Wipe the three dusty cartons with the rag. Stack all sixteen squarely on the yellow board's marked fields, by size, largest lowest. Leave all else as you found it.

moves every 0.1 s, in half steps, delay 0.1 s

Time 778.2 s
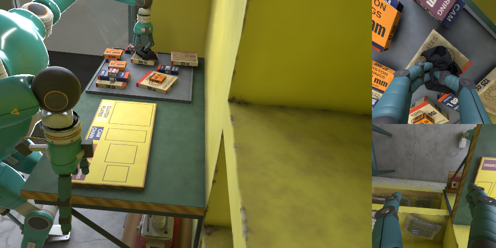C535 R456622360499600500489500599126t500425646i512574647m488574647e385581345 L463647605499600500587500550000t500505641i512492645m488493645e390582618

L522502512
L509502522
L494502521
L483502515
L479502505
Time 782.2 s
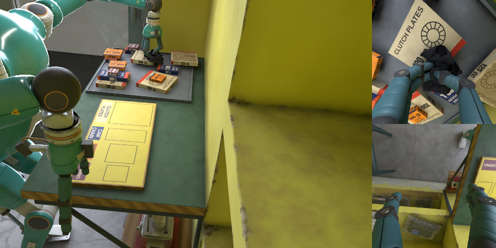C535 R456622360499600500489500599126t500425646i512574647m488574647e385581345 L474648602499600500587501550000t500505641i512492645m488493645e401586615

L508502565501500499500
L503502558
L479502540
L454502520
L439502509
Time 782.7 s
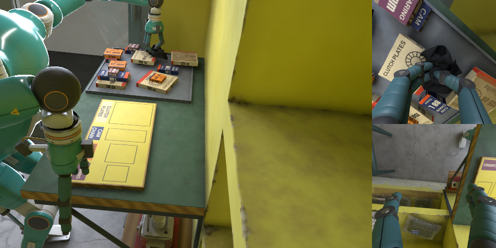C535 R456622360499600500489500599126t500425646i512574647m488574647e385581345 L472648616500600500587500550000t500505641i512492645m488493645e396585617

L437502506
L438502508
L443502502
L461502480
L483502454
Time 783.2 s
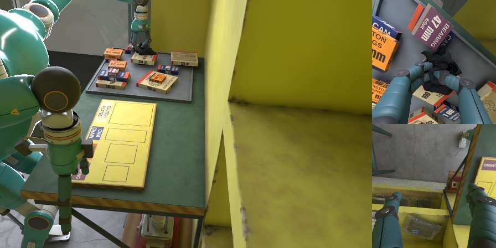C535 R456622360500600500489500599126t500425646i512574647m488574647e385581345 L456648617500600501587500550000t500505641i512492645m488493645e382580619

L493502441
L495502438
L495502438
L495502441
L496502463
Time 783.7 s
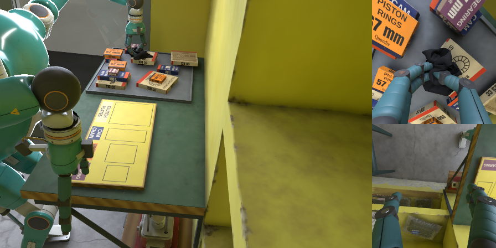C535 R456622360499600500489500599126t500425646i512574647m488574647e385581345 L454648603500600501587500550000t500505641i512492645m488493645e382580618

L500502486
hold
hold
L501486501
L503470500
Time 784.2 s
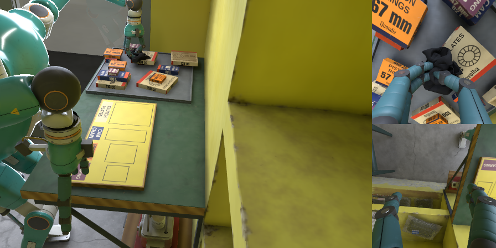C535 R456622360499600500489500599126t500425646i512574647m488574647e385581345 L453648598500600501587500550000t500505641i512492645m488493645e382580618

L514454497499498499500
L530448495500494500500
L555462491500490500500e556510493
L582478486500486500500e582516486
L593490483500486500500e594522479
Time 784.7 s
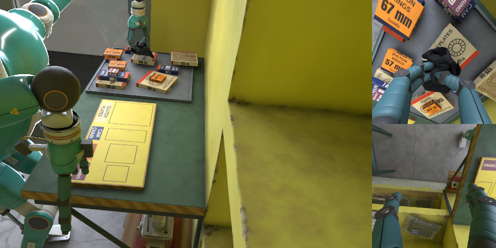C535 R456622360500600500489500599126t500425646i512574647m488574647e385581345 L462637596500600500584500554000t500505641i512492645m488493645e393581617

L593496483500486500500e593520472
L593498483500484500500
L593496483501484499500
L586502485501486499500
L576504486501488499500i500519490
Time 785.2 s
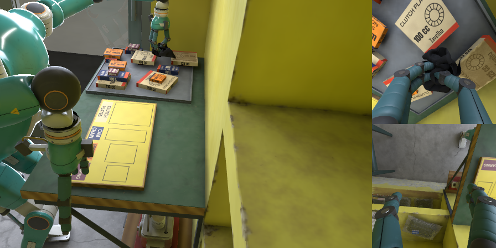C535 R456622360499600500489500599126t500425646i512574647m488574647e385581345 L487636592499600499576501565000t500505641i512492645m488493645e417586607

L559506490501490499500
L542506493501492499500
L521504498
hold
hold
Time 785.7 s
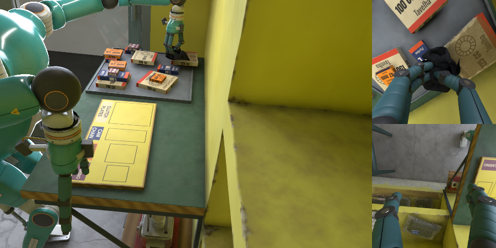C535 R456622360499600500489500599126t500425646i512574647m488574647e385581345 L499637590499600500571501571000t500505641i512492645m488493645e426588600

hold
B500501500
B502505500
B507512500
B511520500
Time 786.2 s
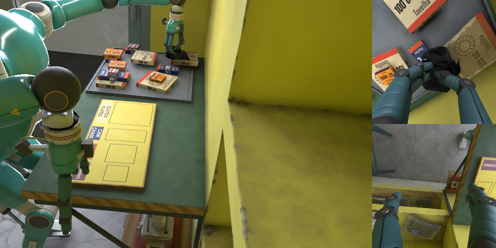C535 R456622360500600500489500599126t500425646i512574647m488574647e386581347 L499637591500600500571500571000t500505641i512492645m488493645e427588603

B514527500
B516530500
B517531500
B516529500
B514525500
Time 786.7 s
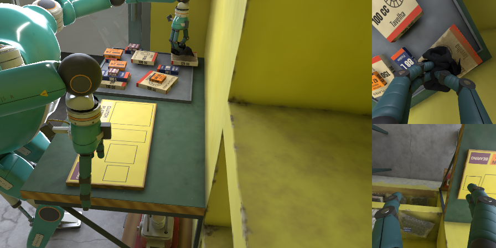C535 R463622377499600500489500599126t500425646i512574647m488574647e392581363 L506637607500600500571500571000t500505641i512492645m488493645e433588619

B511519500
B506511500
hold
hold
hold
